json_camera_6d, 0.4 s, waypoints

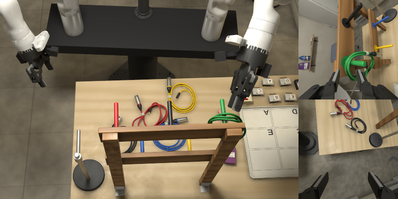R -375 -88 1372, 27 67 69, -9 73 -68, 85. L 231 4 1001, -31 94 13, -4 -14 99, 40. Camera 2215, 2 -45 -89
{"right": {"position": [-0.375, -0.088, 1.372], "rotation": [0.958, -0.124, -0.260, -0.090, 0.729, -0.679], "gripper": 0.085}, "left": {"position": [0.231, 0.004, 1.001], "rotation": [-0.950, -0.302, -0.083, -0.040, -0.145, 0.989], "gripper": 0.040}}

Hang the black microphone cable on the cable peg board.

{"right": {"position": [-0.314, -0.027, 1.377], "rotation": [0.917, 0.050, -0.395, -0.304, 0.729, -0.614], "gripper": 0.042}, "left": {"position": [0.240, -0.059, 1.016], "rotation": [-0.950, -0.302, -0.083, -0.040, -0.146, 0.988], "gripper": 0.040}}
